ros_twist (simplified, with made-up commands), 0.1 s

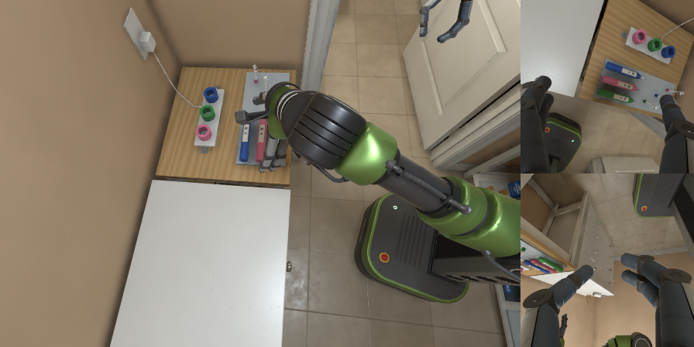R 430 -349 210, 6 59 -81, -100 -2 -9, 34, tips 0 -26 146, 12 25 147, -12 25 147. L 742 134 285, 39 -4 -92, 48 -85 24, 126, tips 0 75 145, 12 -74 147, -12 -74 147. Base. Camera 620 375 761, 18 -30 -93, -93 -36 -7

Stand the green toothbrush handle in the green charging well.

right_twist: {linear: {x: -0.004, y: -0.004, z: 0.000}, angular: {x: 0.00, y: 0.00, z: 0.00}}
right_gripper: {position: 0.034}
right_thumb: {thumb_x: 0.000, thumb_y: 0.000, thumb_z: 0.000}
right_index: {index_x: 0.000, index_y: 0.000, index_z: 0.000}
right_middle: {middle_x: 0.000, middle_y: 0.000, middle_z: 0.000}
left_twist: {linear: {x: -0.004, y: -0.005, z: 0.003}, angular: {x: 0.00, y: 0.00, z: 0.00}}
left_gripper: {position: 0.126}
left_thumb: {thumb_x: 0.000, thumb_y: 0.000, thumb_z: 0.000}
left_index: {index_x: 0.000, index_y: 0.000, index_z: 0.000}
left_middle: {middle_x: 0.000, middle_y: 0.000, middle_z: 0.000}
cmd_vel: {linear: {x: 0.014, y: 0.013}, angular: {z: 0.01}}
